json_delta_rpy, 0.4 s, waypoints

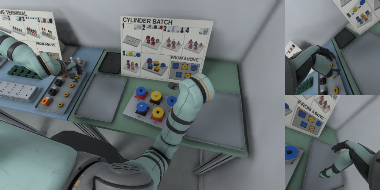R 417 -365 148, 0 0 -100, 87 -49 0, 76, tips 12 -5 104, 20 83 105, 5 84 105. L 403 180 131, 0 0 -100, -96 -27 0, 36, tips 13 -15 104, 20 -64 105, 6 -64 105. Base. Camera 74 -296 661, 50 24 -83, 32 -94 -8

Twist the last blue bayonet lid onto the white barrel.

{"right": {"position": {"x": 0.1, "y": 0.4, "z": -5.5}, "rotation": {"roll": 0.1, "pitch": 0.0, "yaw": -0.1}, "thumb": {"thumb_x": 0.1, "thumb_y": 0.0, "thumb_z": 0.0}, "index": {"index_x": 0.1, "index_y": 0.8, "index_z": 0.1}, "middle": {"middle_x": 0.5, "middle_y": 0.7, "middle_z": 0.1}}, "left": {"position": {"x": -0.1, "y": 0.2, "z": -0.2}, "thumb": {"thumb_x": 0.1, "thumb_y": 0.2, "thumb_z": 0.0}, "index": {"index_x": 0.0, "index_y": 0.4, "index_z": 0.0}, "middle": {"middle_x": 0.0, "middle_y": -0.1, "middle_z": 0.0}}, "base": {"forward": 0.1, "left": 0.0, "turn_left": 0.0}}
